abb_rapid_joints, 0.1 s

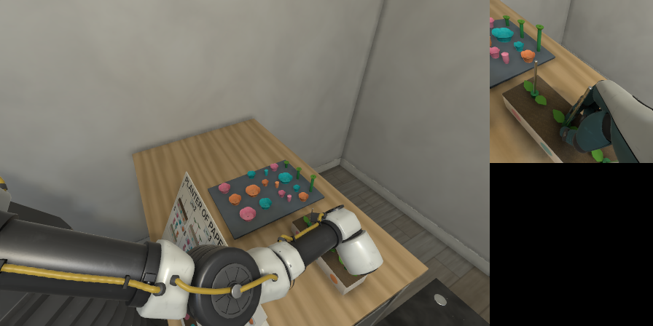R joints 21 46 41 77 -45 -23, 440 -603 65, 13 31 -94, 93 -38 0, 2, tips 15 34 124, 16 58 126, 6 44 72, -10 40 64, -21 39 58. Torso joints 449. Base. Camera 7 -519 697, 72 28 -63, 32 -95 -5
MoveAbsJ [21.3,45.7,40.9,77.2,-44.7,-23.1], vmax, fine, tool0;
g_MoveTo 2.0;
Set_thumb [15.4,33.9,124.2];
Set_index [15.8,58.3,125.9];
Set_middle [6.5,43.5,72.2];
Set_ring [-9.7,40.5,63.9];
Set_little [-21.4,39.0,57.6];
Set_torso [449.2];
Set_base [0.0,0.0,0.0];

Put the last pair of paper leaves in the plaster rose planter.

MoveAbsJ [21.3,45.6,40.6,77.2,-44.7,-23.3], vmax, fine, tool0;
g_MoveTo 2.6;
Set_thumb [15.4,32.9,124.2];
Set_index [15.8,59.3,125.9];
Set_middle [6.4,43.5,72.8];
Set_ring [-9.7,40.6,63.9];
Set_little [-21.2,39.0,57.5];
